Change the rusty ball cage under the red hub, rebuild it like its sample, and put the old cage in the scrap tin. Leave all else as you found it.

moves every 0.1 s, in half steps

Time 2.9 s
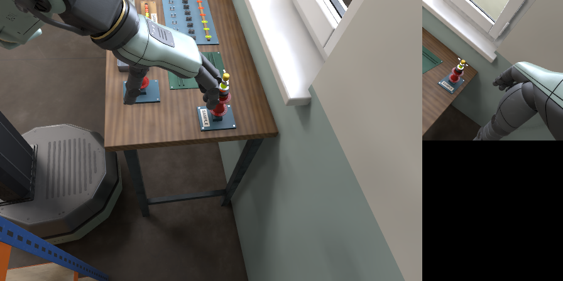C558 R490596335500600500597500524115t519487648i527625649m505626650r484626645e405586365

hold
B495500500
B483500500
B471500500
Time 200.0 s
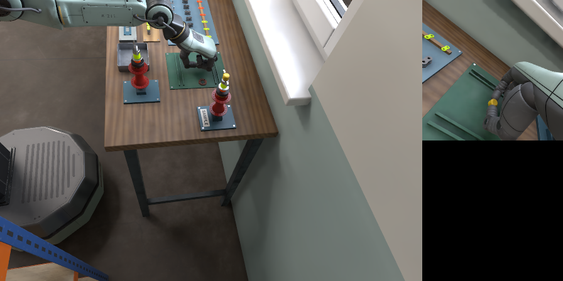C558 R508666427503600501598497517003t522539628i524570630m508553582r486549573e395597397

R500410498i501495498m500500496r500501497
R490398492500498500500
R476400485500496500500t500506498i501494498m500500497r500501497
R455414471500494502500
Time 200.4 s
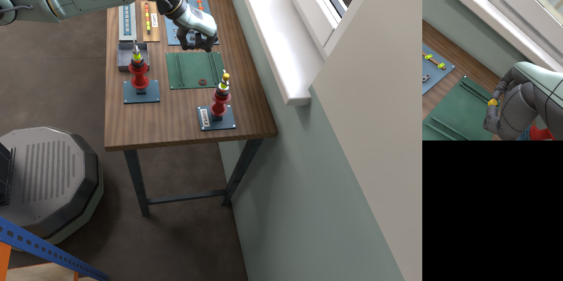C558 R504644424504600501598496519003t522539628i525569631m508553578r486550570e391599395

R439426459500492502500m500501498r500501497
R427440452500492502500
R423446448498492502500
R423448448498490502500
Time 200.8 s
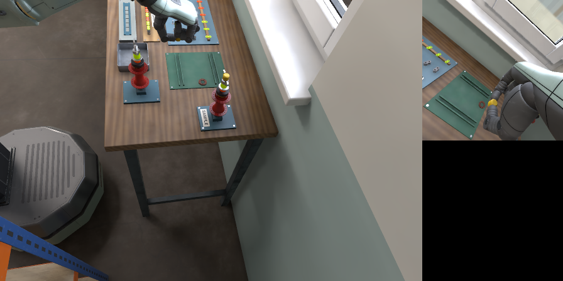C558 R489631413504600501597496525003t522539628i525569631m508554576r486551567e379604390

R423448448500490502500
R421448448500492502500
R421450448500492504500
R427468452500490504500
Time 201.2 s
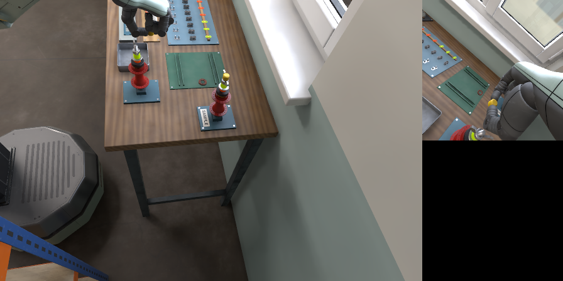C558 R472620402504600502595496531003t522539628i525569631m508554576r486551567e369607386

R435490457500492502500
R459516473498494502500
R484534488
R498530498
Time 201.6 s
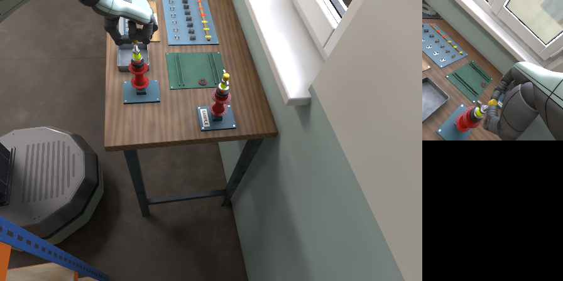C558 R464624397503600501594496535003t522539628i525569631m508554576r486551567e360608385

hold
hold
hold
R500500500
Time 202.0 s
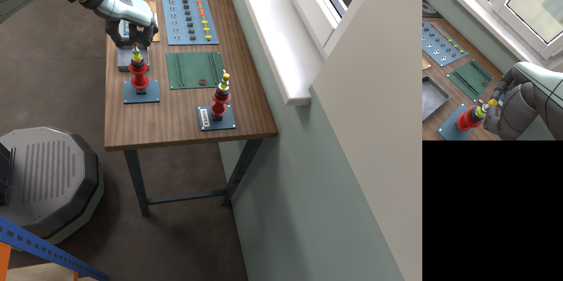C558 R464625397503600501594497535003t522539628i525569631m508554576r486551567e360608385

hold
R500506500
R500514500
R500518500
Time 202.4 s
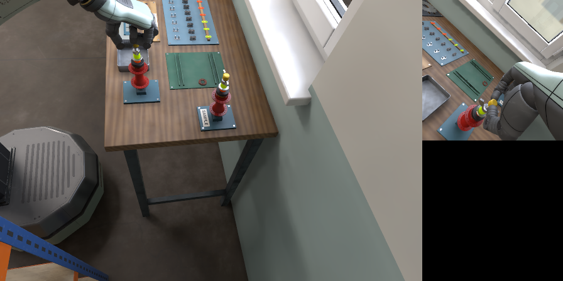C558 R464627397503600501594497535003t522539628i525569631m508554576r486551567e359608385

R500516500
R500510500
R500504500
hold
hold
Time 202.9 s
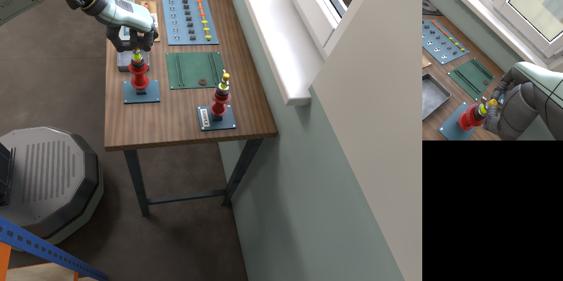C558 R464628397503600501594497535003t522539628i525569631m508554576r486551567e358608385

Rt501503499i500497498
Rt500501500i500499500
Rt500499500i500501500
hold
Rt500499500i500501500
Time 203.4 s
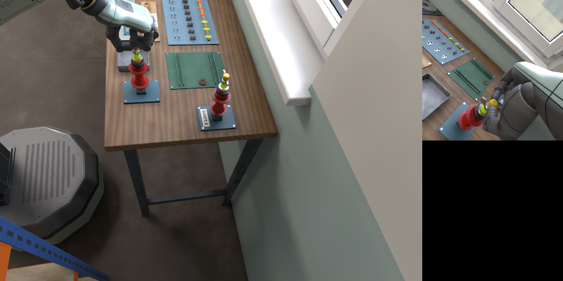C558 R464628397503600501594497535005t522538628i524571631m508554576r486551567e358608385

Rt500499500i500501500
Rt500495500i500504500
Rt500492501i499509499m500499505r500498505
Rt500496500i499507499m500498508r500497507
Rt501500500i499504500m500499509r500497508
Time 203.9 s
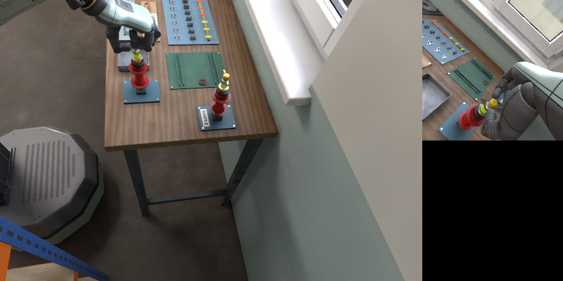C558 R464628397503600501594497535015t522531629i524578630m508552581r486549572e358608385

R500498500t501503499m500500507r500500507
R500490500m500501505
R500482500t500501500r500501503
R500480500
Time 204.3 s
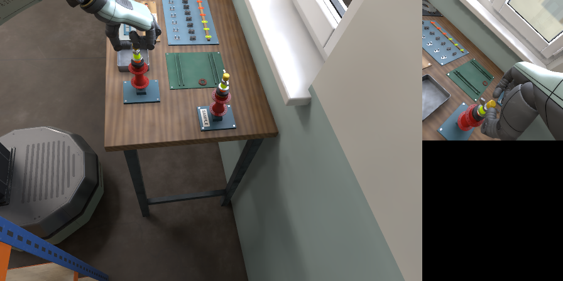C558 R464626397503600501594497535013t522534628i523579631m508552589r486549579e359608385

R500482500
hold
hold
hold
Rt500502500i500497500
